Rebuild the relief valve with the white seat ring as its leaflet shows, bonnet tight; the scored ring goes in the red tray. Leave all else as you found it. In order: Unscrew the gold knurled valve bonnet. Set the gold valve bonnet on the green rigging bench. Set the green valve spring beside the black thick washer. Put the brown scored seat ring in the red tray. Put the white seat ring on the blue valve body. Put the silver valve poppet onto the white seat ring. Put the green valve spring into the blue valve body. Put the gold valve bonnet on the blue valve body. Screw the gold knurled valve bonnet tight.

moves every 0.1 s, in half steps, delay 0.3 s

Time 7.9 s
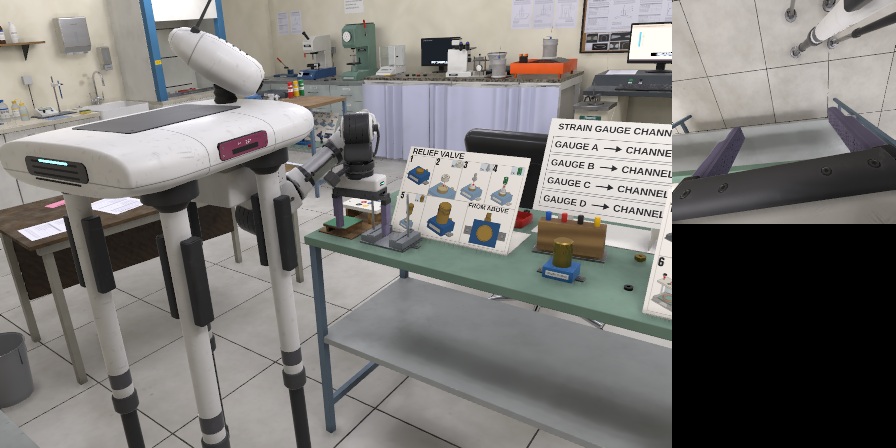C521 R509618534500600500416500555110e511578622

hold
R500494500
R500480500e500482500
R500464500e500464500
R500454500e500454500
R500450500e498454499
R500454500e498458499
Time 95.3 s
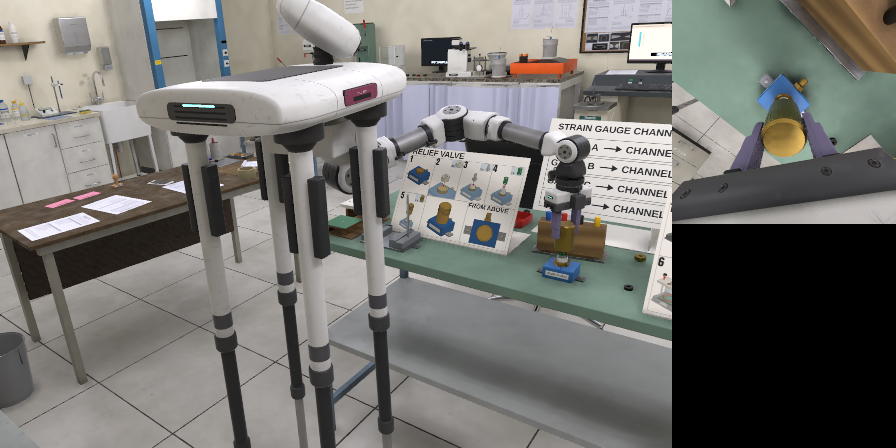C521 R644650578500600500594500534048e583580644

R500514500500494500500
R499512502500494500500
R500506500
hold
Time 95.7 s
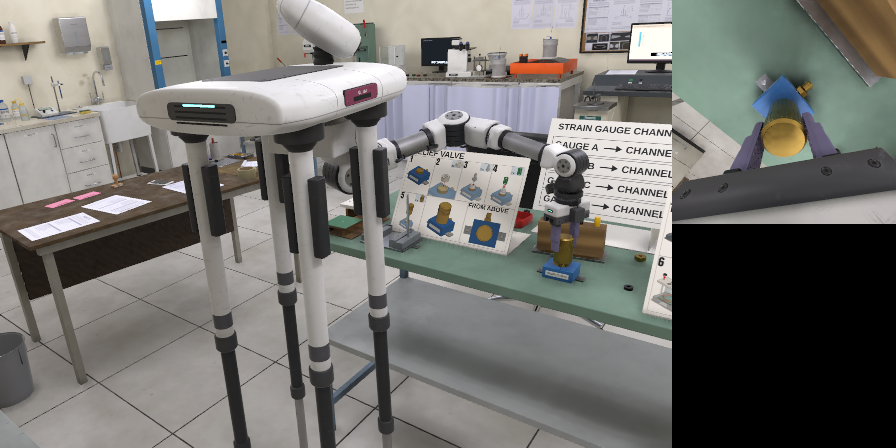C521 R643657578500600500592500539048e584585645

hold
R500502500500546500500
R500502500500592500500
R500502500500610500500
R502502501500612500500
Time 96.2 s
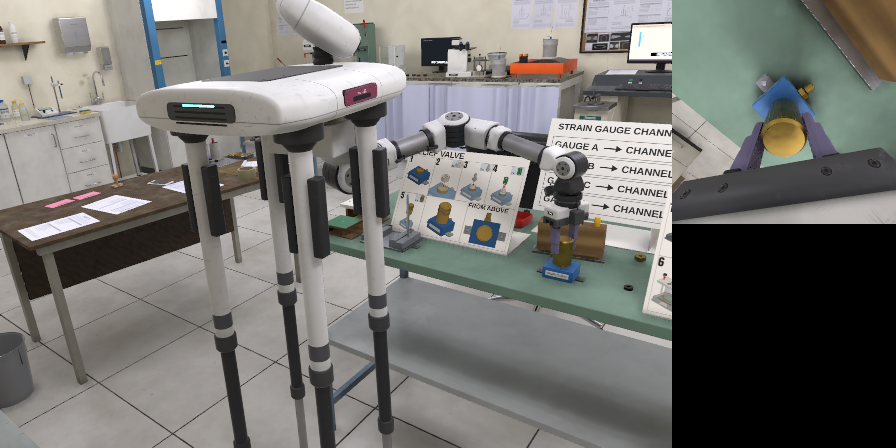C521 R643658578500600500591500540048e584585645

R502502501499612502500
R502502501499610502500
R500502500499610502500
R500502500499612502500
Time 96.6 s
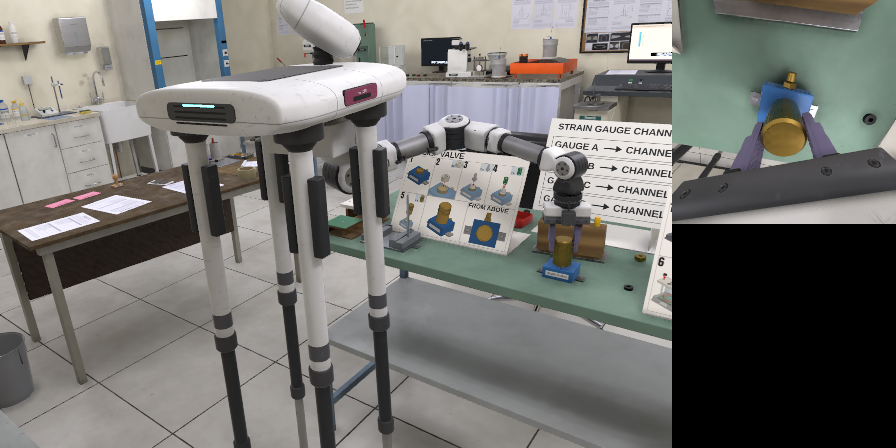C521 R643658578500600500594500467048e584588646

R500502500501612503500
R502502501502610501500
R502502501502610501500
R502502501502612501500
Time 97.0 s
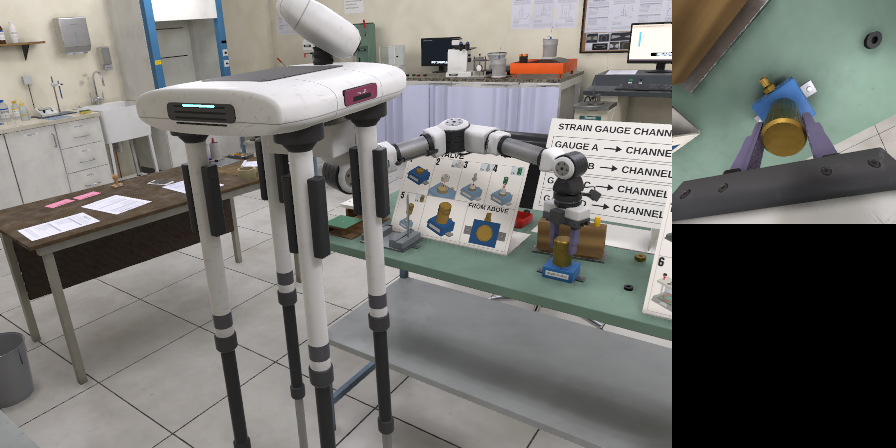C521 R643658578500600499539499408048e584591646

R500502500502612501500
R500502500502612501500
R500502500502612501500
R500502500500610500500
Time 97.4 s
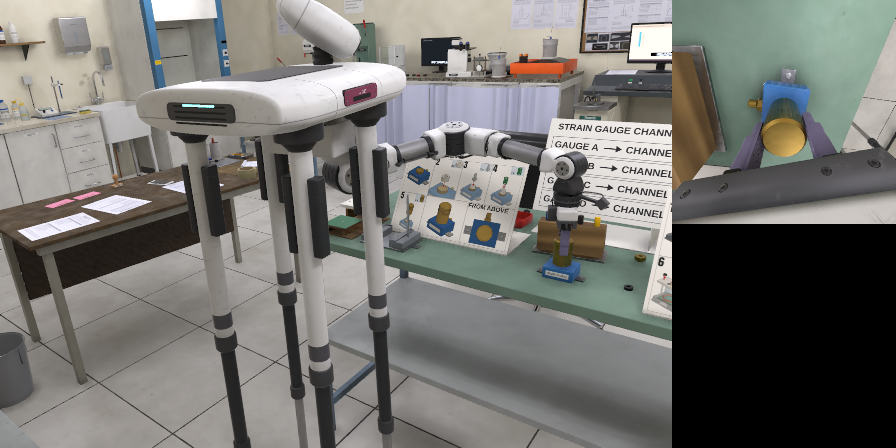C521 R643658578500600499459500409048e584593647

R500502500500610500500
R500502500500612500500
R500502500499612502500
R500502500499612502500
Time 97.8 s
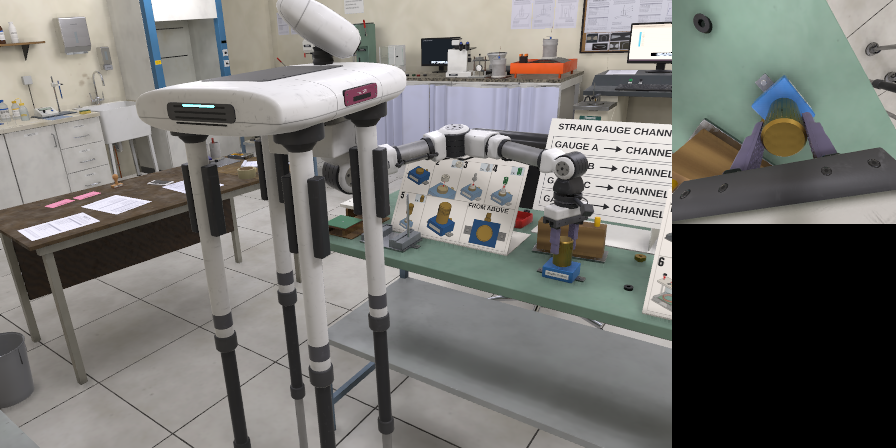C521 R643658578500600500405500469048e584595647

R500502500499612502500
R500502500501610503500
R500502500501610503500
R500502500501612503500
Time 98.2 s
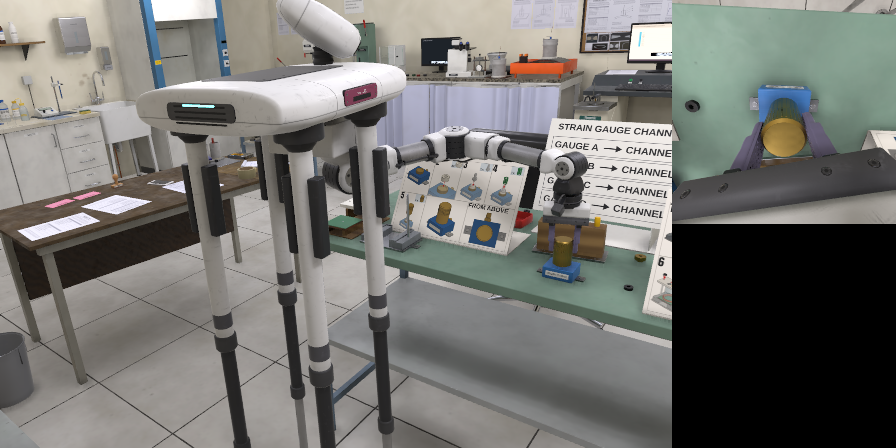C521 R643658578501600500413501550048e584596647

R500502500502612501500
R500502500502612501500
R500502500502610501500
R500502500502604501500
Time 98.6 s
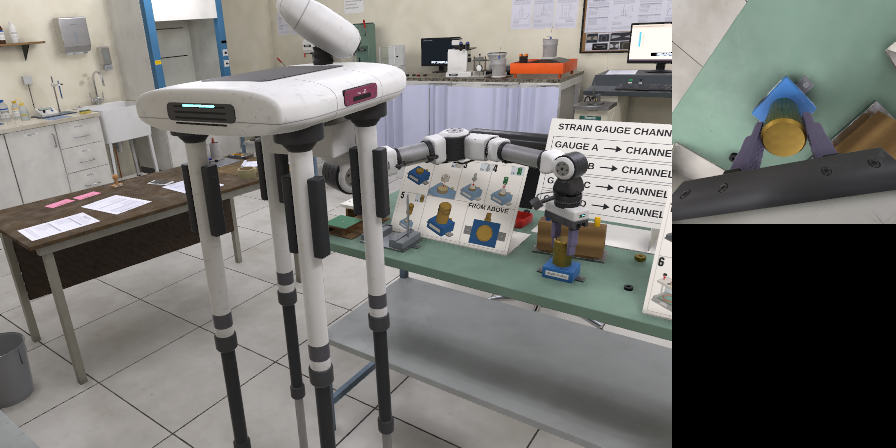C521 R643658578500600499478501598048e585597647

R500502500502566501500
hold
hold
R500502500500500500500
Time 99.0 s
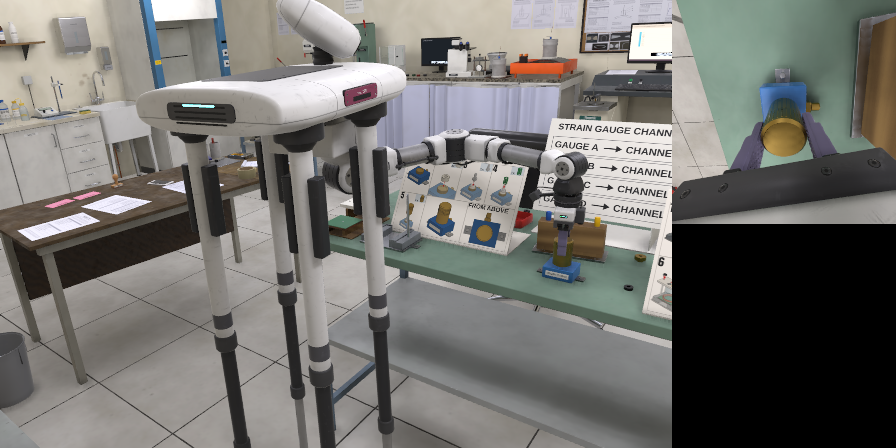C521 R643658578500600499556500583048e585598647

hold
R500504500500500500510
R500504500500500500509
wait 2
R500502500500492500500
R500500500500454500500
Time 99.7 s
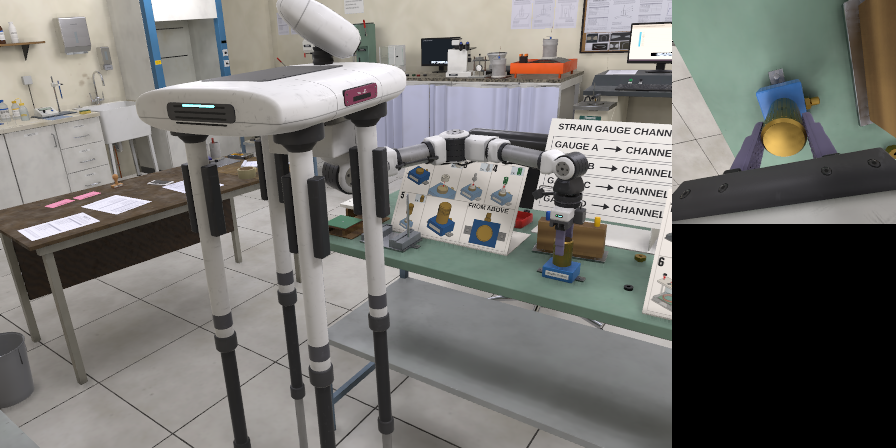C521 R643658578500600500564500577048e585598647

R500498500500412500500e500500500
R500498500502394501500
R500500500502390501500
R500500500501388498500
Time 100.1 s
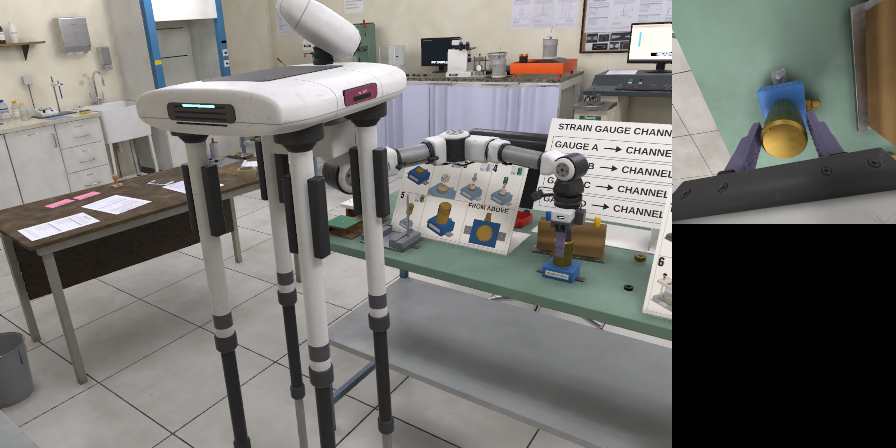C521 R643659578500600500552500585057e585598647

R500500500501388498500
R500498500500390500500
R500498500500390500500
R502498501501388498500
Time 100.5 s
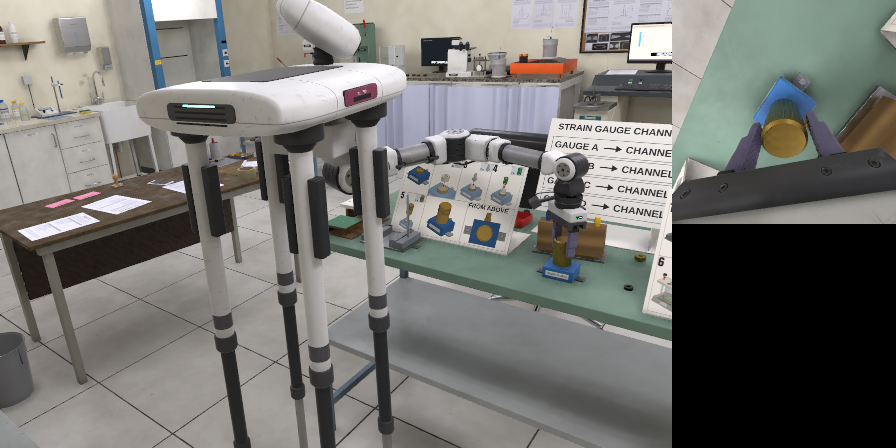C521 R643659578500600500474500597057e585598647

R500500500501388498500e499500502
R500500500500390500500
R500500500500390500500
R500500500501388498500
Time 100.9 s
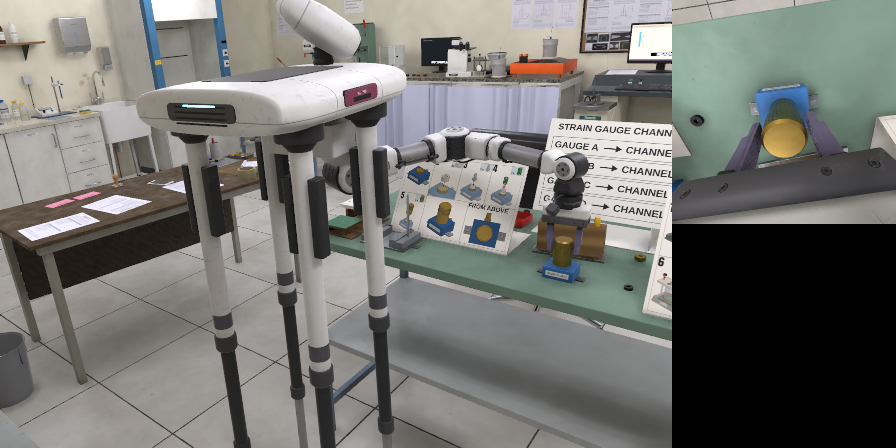C521 R643659578500600500411500546057e585596647

R500500500501388498500
R500500500500390500500
R500498500500390500500
R500498500501390498500
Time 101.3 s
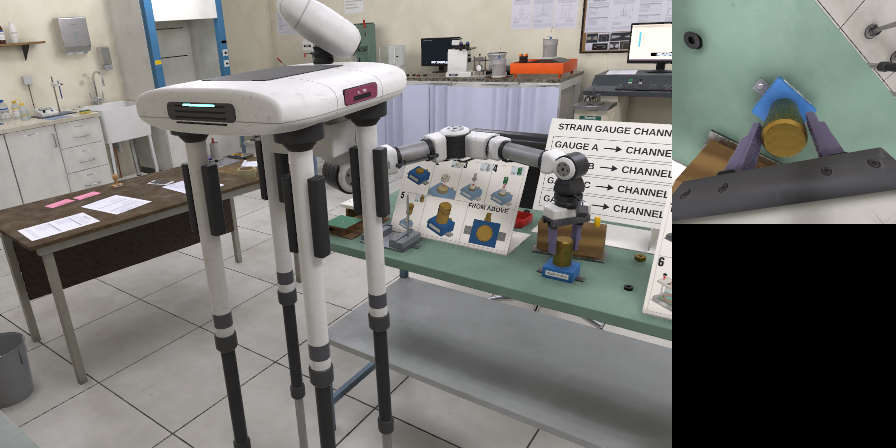C521 R643659578500600500403500476057e585595647

R500498500501388498500
R500500500500388500500
R500500500500390500500
R500500500501390498500
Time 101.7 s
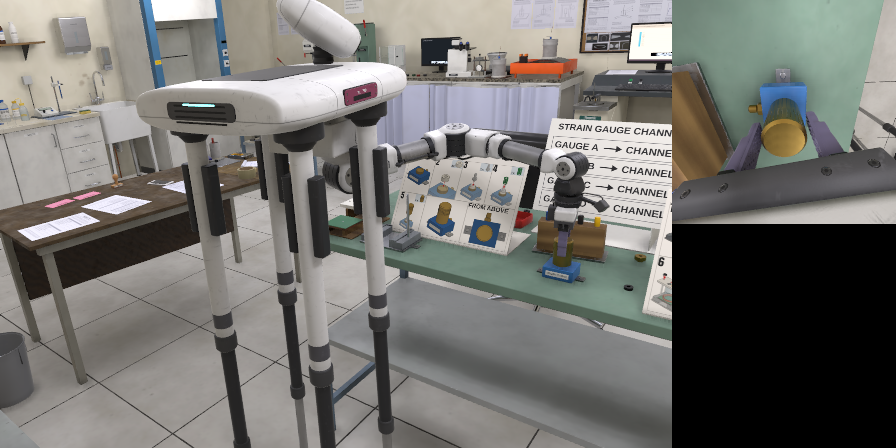C521 R643658578500600500462500408057e585593646

R500500500501396498500
R500500500500434500500
hold
hold
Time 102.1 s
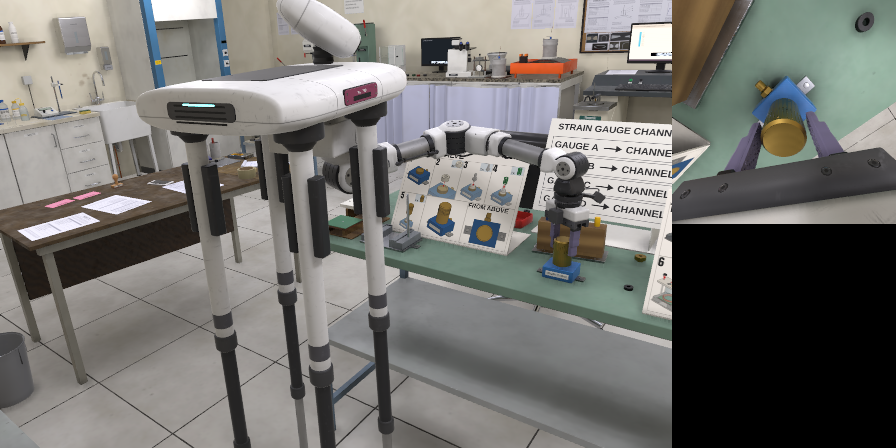C521 R643658578500600500533500406057e584591646

R500500500500500500483
hold
hold
hold
hold
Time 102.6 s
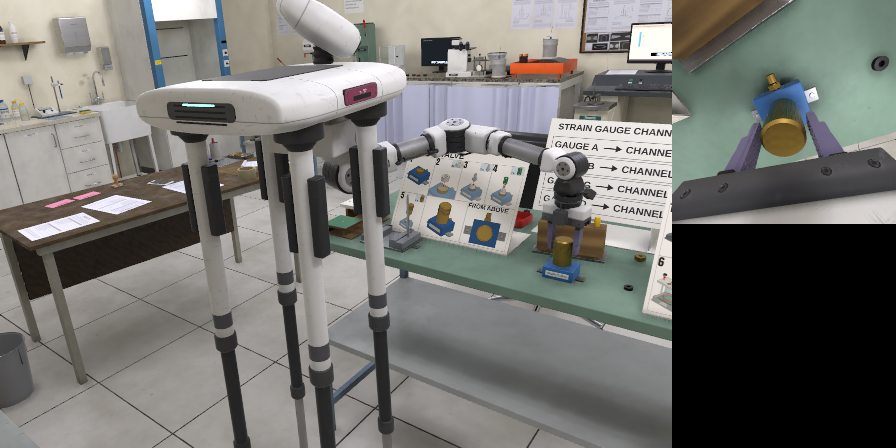C521 R643658578500600500567500426057e584590646

hold
R500500500500508500500
R500500500500548500490
R500500500500588500500
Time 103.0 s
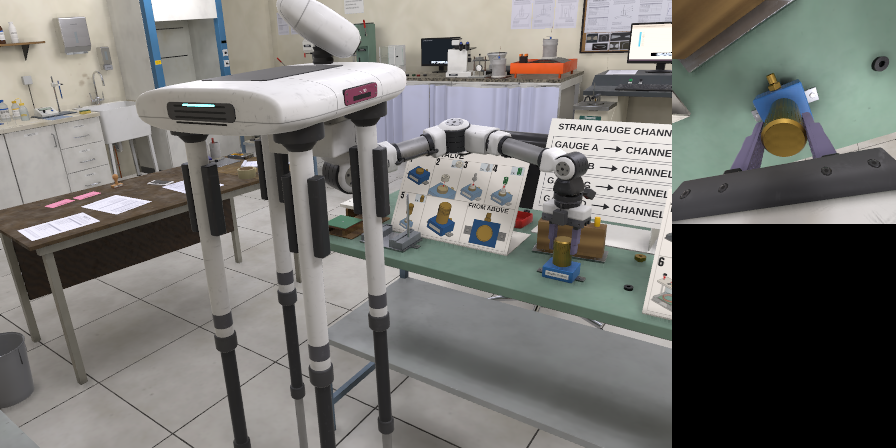C521 R643658578500600500567500426047e584590646

R500500500500608500500
R500500500499612502500
R500500500499612502500
R500500500500610500500
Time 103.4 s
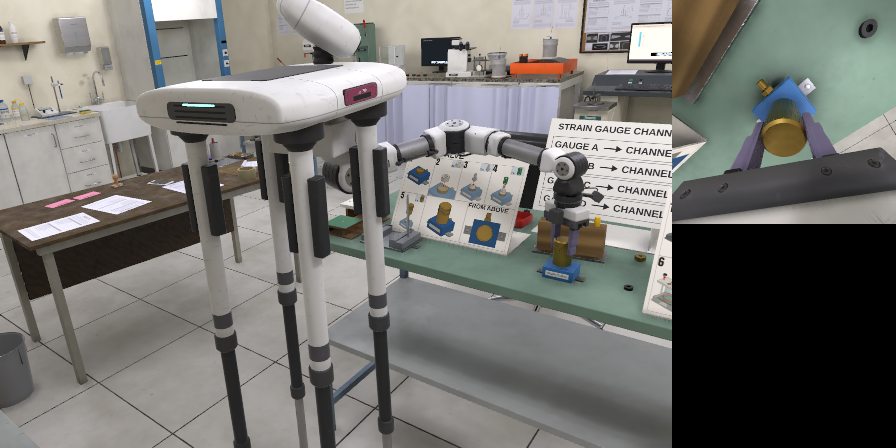C521 R643658578500600500529500404047e584591646

R500500500500610500500
R500500500500612500500
R500500500500612500500
R500500500499612502500
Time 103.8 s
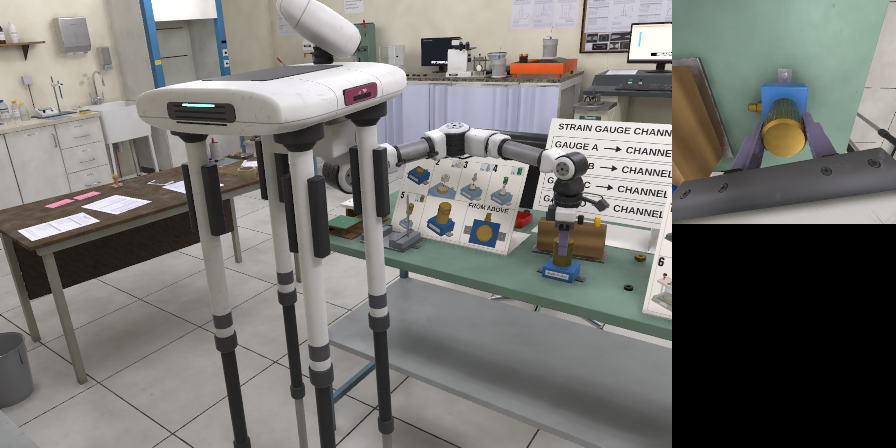C521 R643658578500600500449500414047e584593647

R500500500499612502500
R500500500499612502500
R500500500501612503500
R500500500501612503500
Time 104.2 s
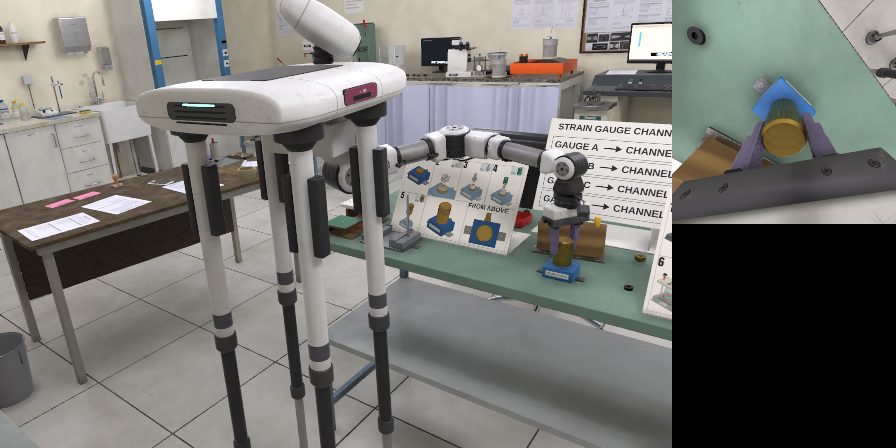C521 R643659578500600500402500481047e584595647

R500500500501612503500
R500500500501612503500
R500500500501612503500
R500500500501612503500
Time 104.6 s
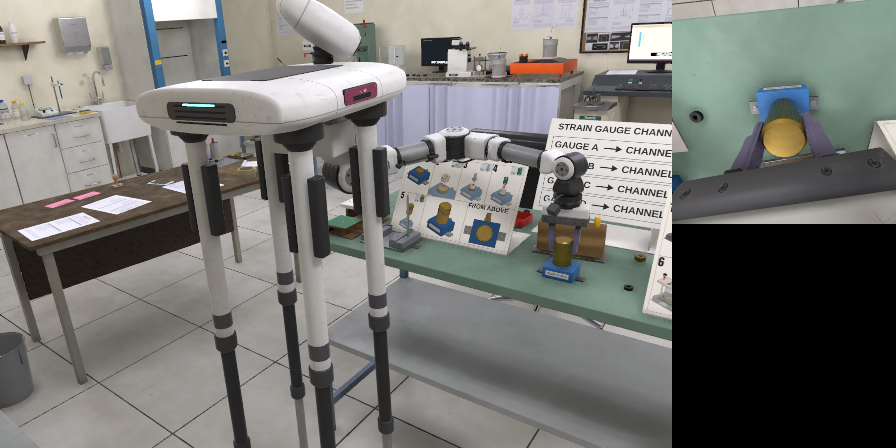C521 R643659578501600500420501560047e584596647

R500500500501612503500
R500500500501612503500
R500500500502612501500
R500500500502604501500
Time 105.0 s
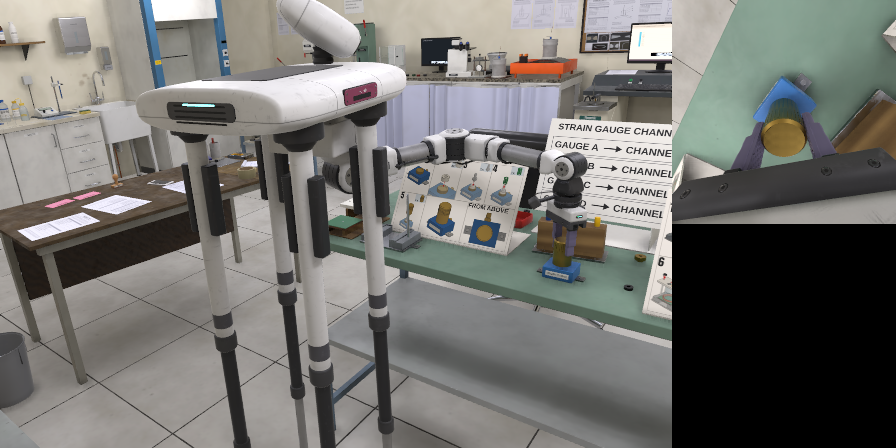C521 R643659578501600499491501600047e584598647

R500500500502566501500
hold
hold
hold
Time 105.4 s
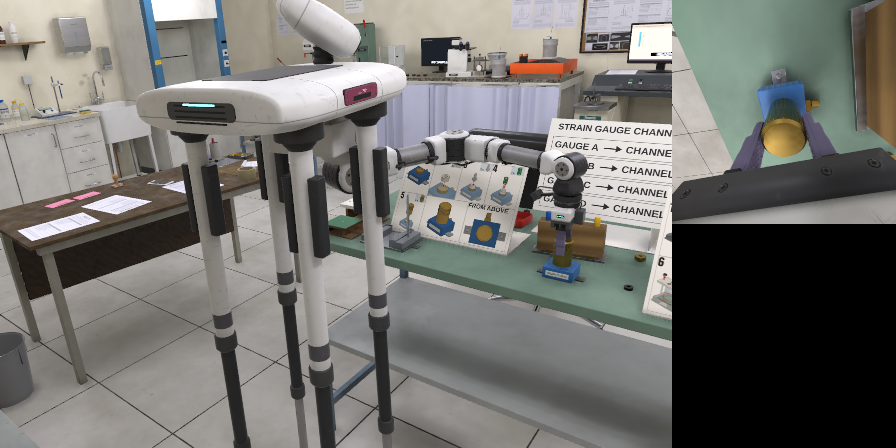C521 R643659578500600499558500581047e585598647

R500500500502500501510
hold
hold
hold
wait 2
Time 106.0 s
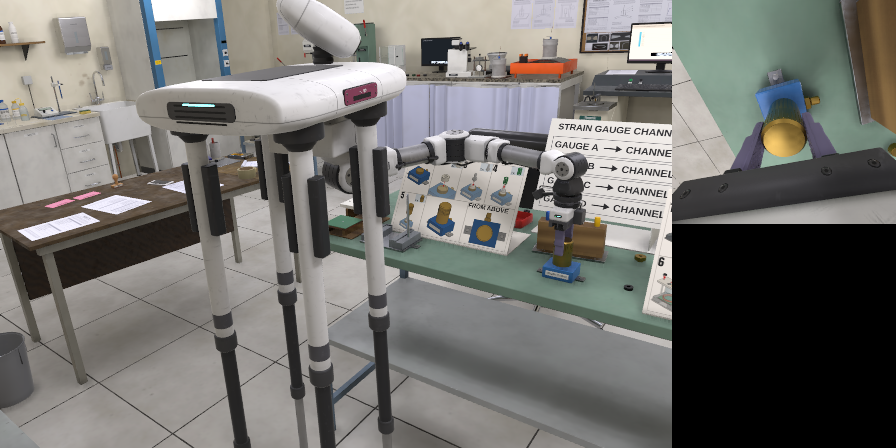C521 R643659578500600499566500575051e585598647

R500500500500476500500
R500500500500430500500e500504500
R500500500500398500500
R500500500500390500500
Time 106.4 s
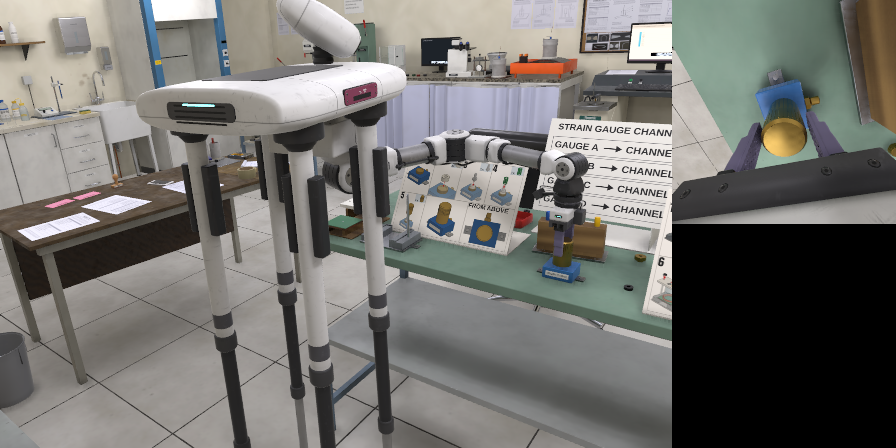C521 R643659578500600500566500575057e585598647

R500500500501390498500
R500500500501388498500
R500500500500388500500
R500500500500388500500
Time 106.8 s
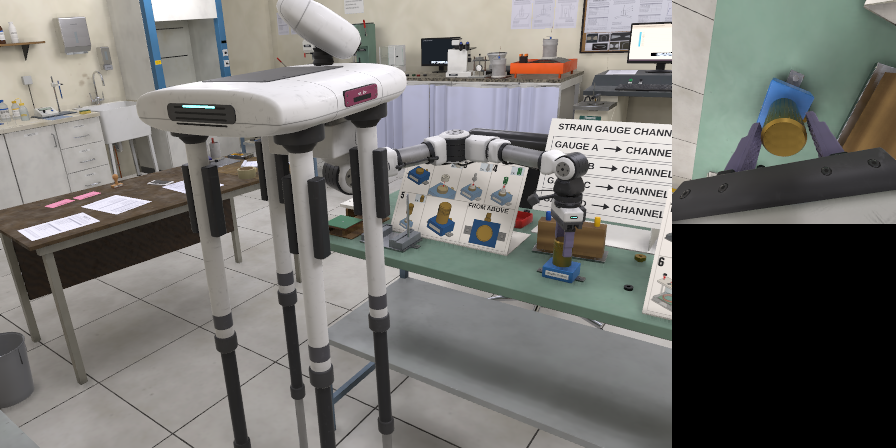C521 R643659578500600500508500600057e585598647

R500500500500388500500
R500498500500388500500
R500500500501388498500
R500500500501388498500
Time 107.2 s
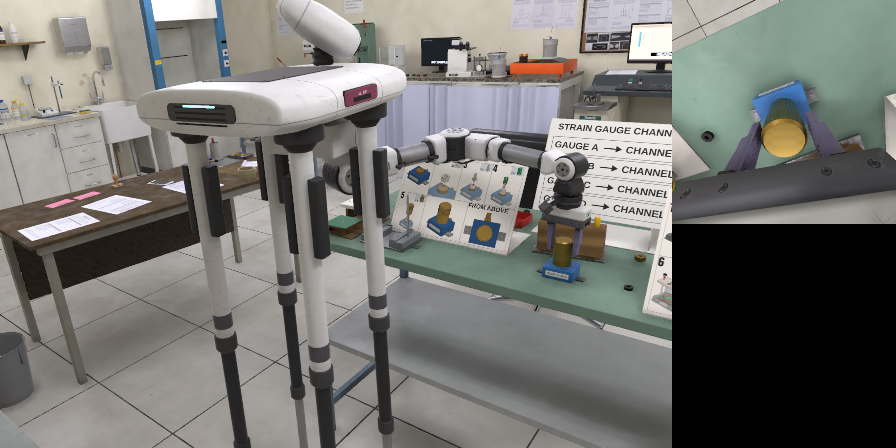C521 R643659578500600500424500565057e585597647

R500500500500388500500e499502502
R500500500500388500500
R500500500500390500500
R500500500501390498500
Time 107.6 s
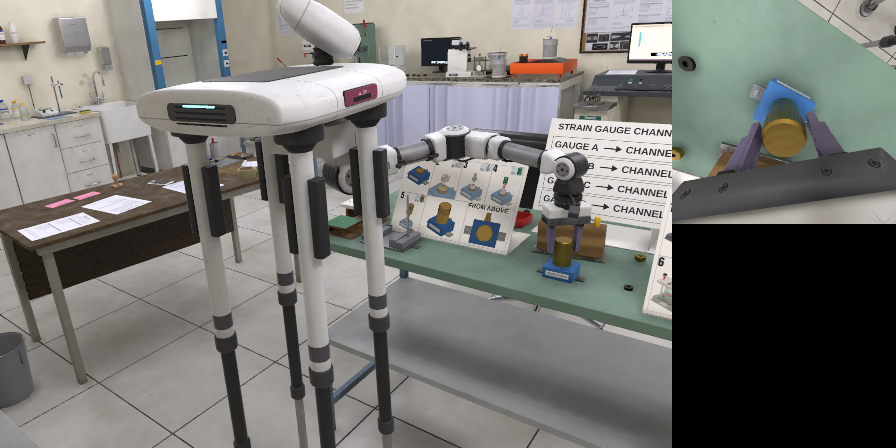C521 R643659578500600500401500487057e585595647

R500500500501388498500
R500500500500388500500
R502500501500388500500
R500500500501388498500
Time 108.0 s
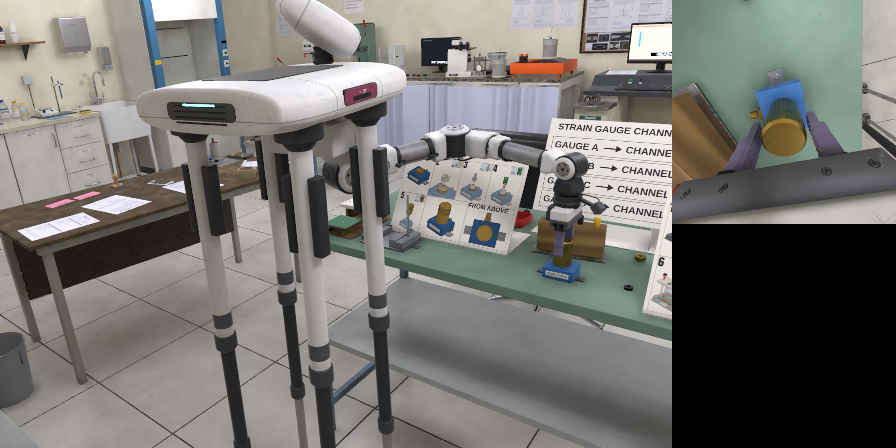C521 R643659578500600500443500418057e585595647

R500500500501388498500
R500498500500388500500
R500498500500414500500
R500500500500458500500
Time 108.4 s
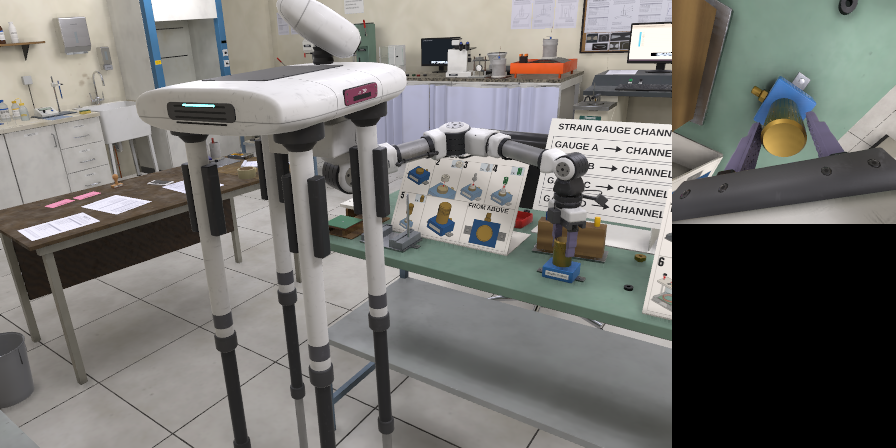C521 R643659578500600500523500403057e584593646

hold
hold
R500500500500500500482
hold
